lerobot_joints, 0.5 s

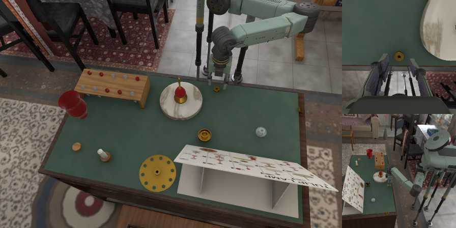R joints -79 96 75 127 76 98 121, 583 97 67, 0 0 -100, 17 -99 0, 50. Torso joints 608. Base. Camera 1199 203 920, -41 -25 -88, -37 93 -9
{"j1.pos": -79.3, "j2.pos": 96.3, "j3.pos": 75.2, "j4.pos": 127.1, "j5.pos": 76.1, "j6.pos": 97.9, "j7.pos": 120.6, "grip.pos": 41, "t1.pos": 608.2, "forward.pos": 0.0, "left.pos": 0.0, "turn_left.pos": 0.0}

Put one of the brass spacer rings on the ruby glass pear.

{"j1.pos": -79.6, "j2.pos": 94.1, "j3.pos": 79.5, "j4.pos": 128.4, "j5.pos": 80.5, "j6.pos": 95.7, "j7.pos": 120.5, "grip.pos": 41, "t1.pos": 608.3, "forward.pos": 0.0, "left.pos": 0.0, "turn_left.pos": 0.0}
